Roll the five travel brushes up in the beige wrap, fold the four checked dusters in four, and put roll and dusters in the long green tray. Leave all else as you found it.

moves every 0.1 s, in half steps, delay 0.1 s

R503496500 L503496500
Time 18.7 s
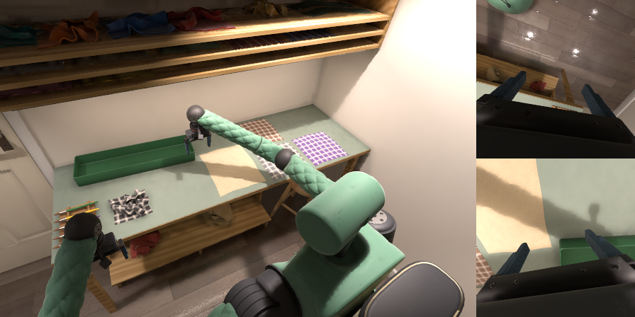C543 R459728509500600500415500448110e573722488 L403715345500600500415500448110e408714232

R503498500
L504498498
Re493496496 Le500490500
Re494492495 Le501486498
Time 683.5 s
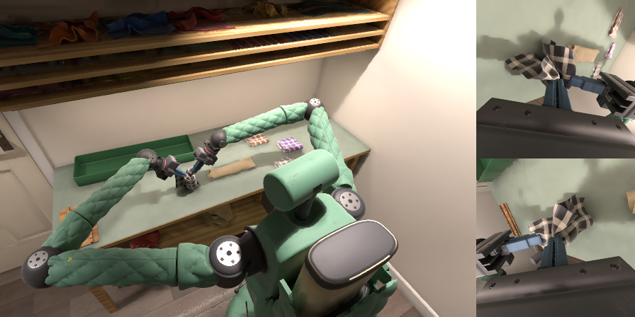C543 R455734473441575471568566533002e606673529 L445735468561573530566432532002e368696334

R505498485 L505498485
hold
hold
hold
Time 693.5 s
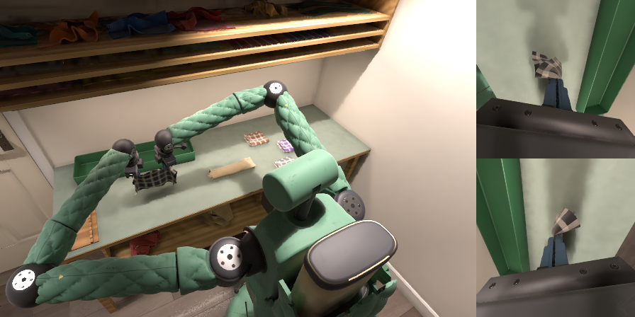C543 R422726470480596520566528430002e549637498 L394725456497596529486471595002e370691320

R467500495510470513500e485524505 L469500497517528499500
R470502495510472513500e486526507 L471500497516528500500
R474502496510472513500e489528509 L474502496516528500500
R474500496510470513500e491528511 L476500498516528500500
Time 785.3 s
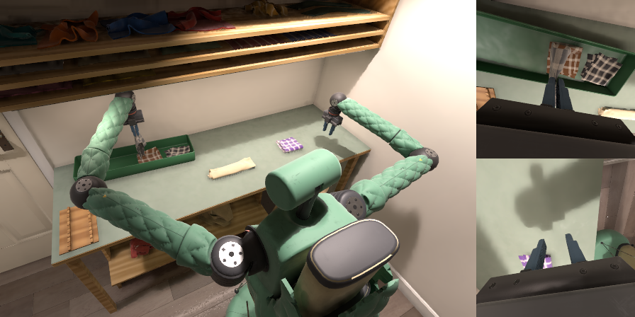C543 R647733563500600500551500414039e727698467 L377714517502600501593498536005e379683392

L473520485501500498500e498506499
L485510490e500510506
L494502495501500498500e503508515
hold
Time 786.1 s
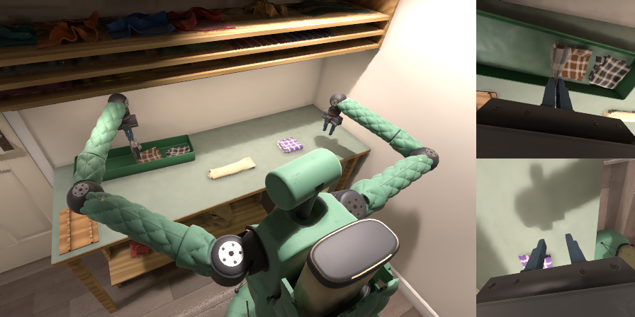C543 R647733563500600500551500414039e727698467 L371719515503600502593496536005e377684389

hold
hold
hold
hold
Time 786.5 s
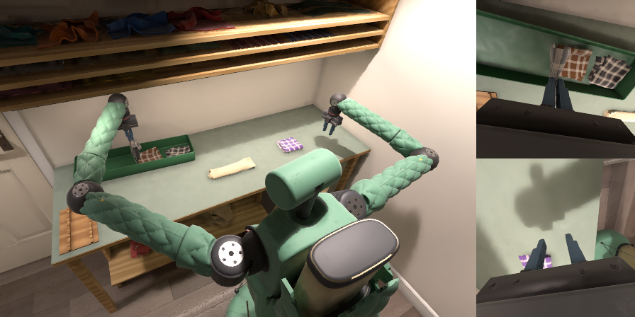C543 R647733563500600500551500414039e727698467 L371719515503600502593496536005e377684389

hold
hold
hold
hold
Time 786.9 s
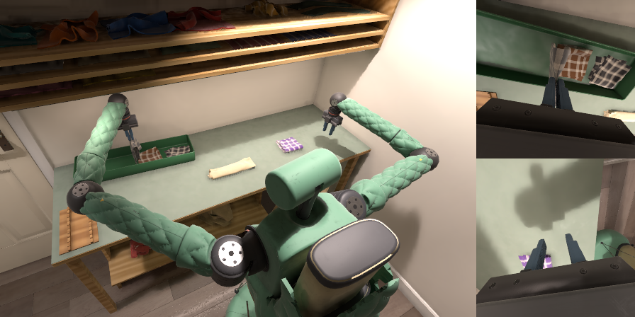C543 R647733563500600500551500414039e727698467 L371719515503600502593496536005e377684389

hold
hold
hold
hold
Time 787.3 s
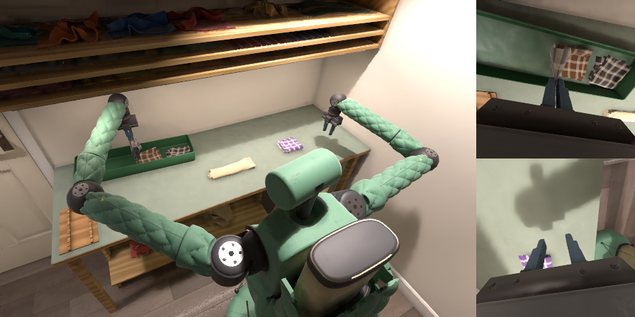C543 R647733563500600500551500414039e727698467 L371719515503600502593496536005e377684389

hold
hold
hold
hold
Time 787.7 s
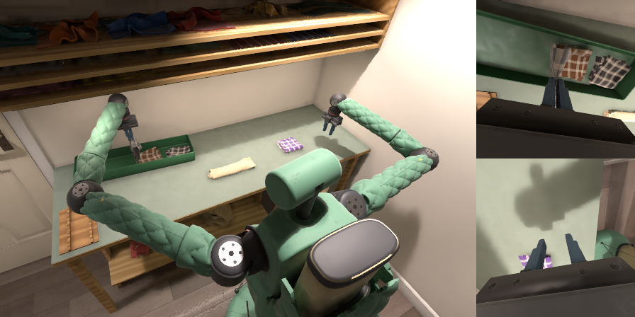C543 R647733563500600500551500414039e727698467 L371719515503600502593496536005e377684389

L498516496
L495534496
L494540495
L494538495500500497500
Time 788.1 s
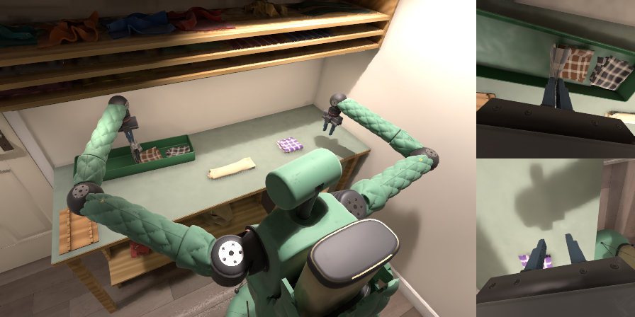C543 R647733563500600500551500414039e727698467 L370723515503600502593496537005e377686388

L495532496501500496500
L497526497504500495500
L492520493502500494500
L484516489504500493500
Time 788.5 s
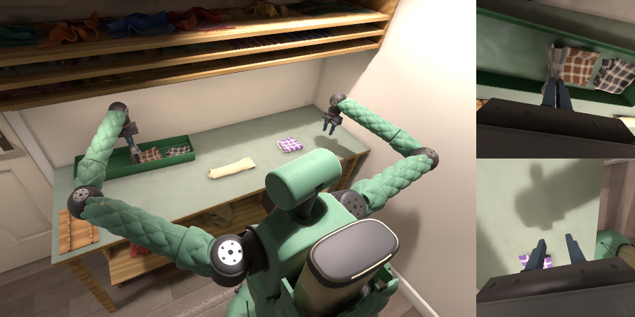C543 R647733563500600500551500414039e727698467 L369731515506600503593494537005e376691387

L472512487504500493500e500510497
L465510483504498493500e499508502
L462510483504498493500e500512497
L465512483504500493500
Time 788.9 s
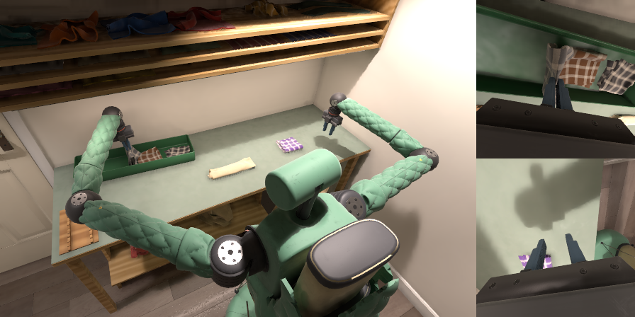C543 R647733563500600500551500414039e727698467 L364734512511599505592488537005e375693384

L465518483504500493500
L466518484504498493500
L467522483502498494500
L470522485501500496500
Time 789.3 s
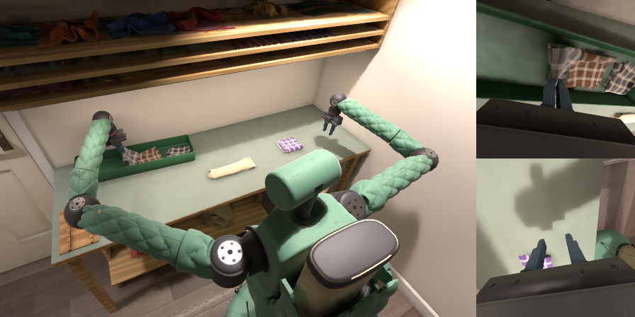C543 R647733563500600500551500414039e727698467 L356738509517598507591482537005e374696382

L472524487501500498500
L474526488
L475528486
L476526488499498502500e504510511
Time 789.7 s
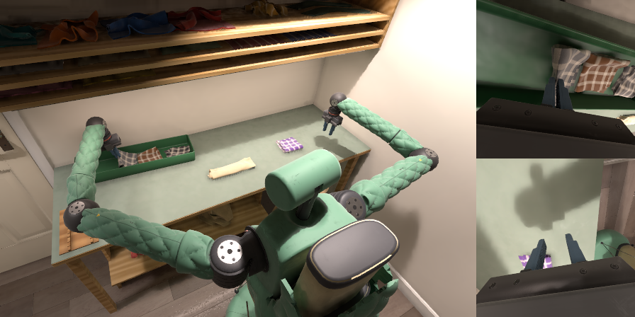C543 R647733563500600500551500414039e727698467 L350744507519598508591480537005e373699380

L478528489e505510510
L479526490e502510513
L482528490500500503500
L485524493
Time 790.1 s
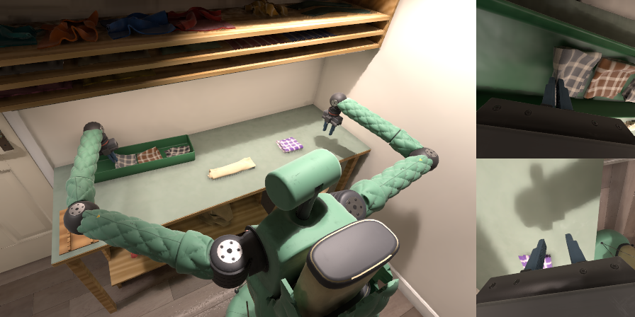C543 R647733563500600500551500414039e727698467 L345751505518598507590481538005e373701379

L487524491
L487520491500498500500
L488518492499498502500
L492516493
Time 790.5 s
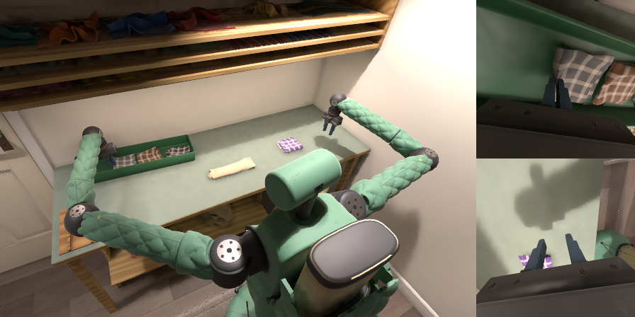C543 R647733563500600500551500414039e727698467 L342756503517598507590482539005e373703379

L495508496
hold
L500500497
hold
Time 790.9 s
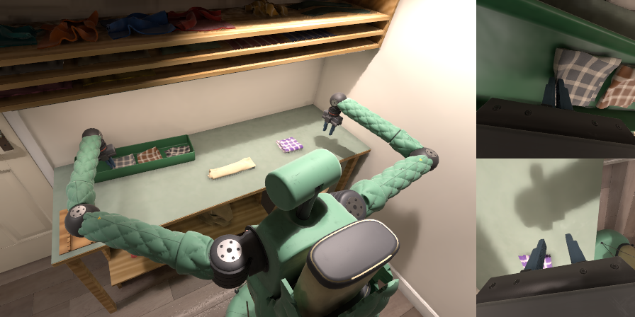C543 R647733563500600500551500414039e727698467 L341758503516598507590482539005e373704379

L500500497500500500514
L500500497500500500504
L500498497
L500494497499500502494
hold
